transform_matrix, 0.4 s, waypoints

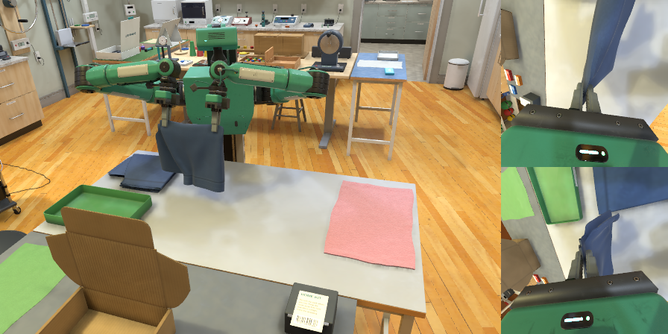R 494 -169 303, 36 -11 -93, -89 24 -38, 8. L 555 29 304, 36 -10 -93, -89 25 -37, 7. Base. Camera 1886 219 854, -88 -4 -47, -3 100 -3
right matrix: -0.267 -0.894 0.359 0.494 -0.964 0.244 -0.110 -0.169 0.011 -0.376 -0.927 0.303; gripper: 0.008
left matrix: -0.270 -0.894 0.357 0.555 -0.963 0.252 -0.097 0.029 -0.003 -0.370 -0.929 0.304; gripper: 0.007
base: 0.000 0.000 0.000

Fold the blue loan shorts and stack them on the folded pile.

right matrix: -0.267 -0.863 0.428 0.483 -0.964 0.234 -0.129 -0.240 0.011 -0.447 -0.894 0.313; gripper: 0.005
left matrix: -0.270 -0.860 0.432 0.544 -0.963 0.243 -0.117 -0.042 -0.004 -0.448 -0.894 0.314; gripper: 0.006
